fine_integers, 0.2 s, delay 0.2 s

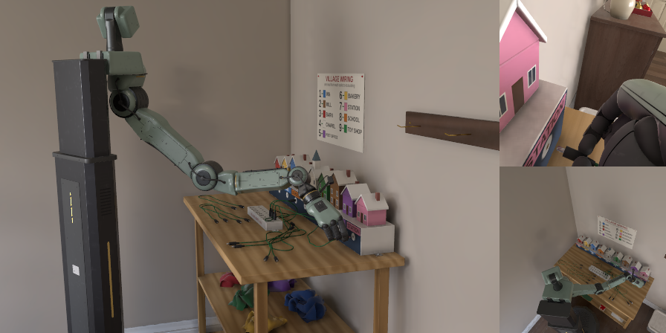R 418 -734 41, 35 -22 -91, -54 -84 0, 0, tips 23 42 128, 25 66 131, 8 54 75, -14 52 67. Base. Camera -1096 -1793 613, 70 69 -17, 70 -71 -2
41762,-73351,4088,28393,-8311,6141,0,2315,4198,12838,2472,6569,13070,825,5380,7543,-1438,5224,6664,0,0,0

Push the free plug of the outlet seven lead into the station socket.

42544,-73752,4179,28711,-8155,5415,0,2395,5081,12483,2584,5777,12649,822,5379,7556,-1441,5220,6673,2,2,3
